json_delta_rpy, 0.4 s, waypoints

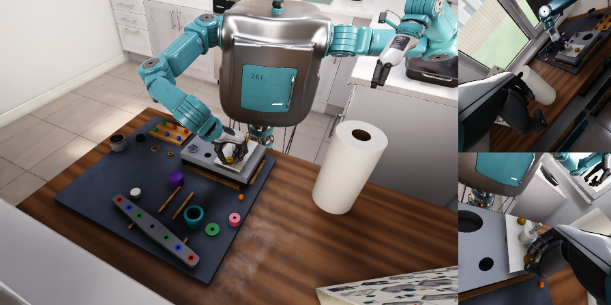R 506 -93 97, 0 0 -100, -48 88 0, 17, tips 14 30 124, 24 62 125, 6 62 124. L 330 298 280, -1 0 -100, -87 50 1, 12, tips 17 -27 106, 18 -66 108, 7 -43 74. Base. Camera 1066 -28 650, -72 -9 -68, -14 99 2

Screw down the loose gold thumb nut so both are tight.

{"right": {"position": {"x": -1.5, "y": 0.0, "z": 1.2}, "rotation": {"roll": -0.1, "pitch": 0.0, "yaw": -13.0}, "grip": 0.01, "thumb": {"thumb_x": 5.9, "thumb_y": 35.7, "thumb_z": -16.5}, "index": {"index_x": -2.9, "index_y": -19.0, "index_z": -7.0}, "middle": {"middle_x": -0.6, "middle_y": -15.1, "middle_z": -7.3}}, "left": {"position": {"x": -0.3, "y": 0.1, "z": 0.1}, "thumb": {"thumb_x": 0.0, "thumb_y": 0.2, "thumb_z": 0.5}, "index": {"index_x": 0.5, "index_y": 0.0, "index_z": 0.0}, "middle": {"middle_x": 0.0, "middle_y": -0.2, "middle_z": -0.5}}}
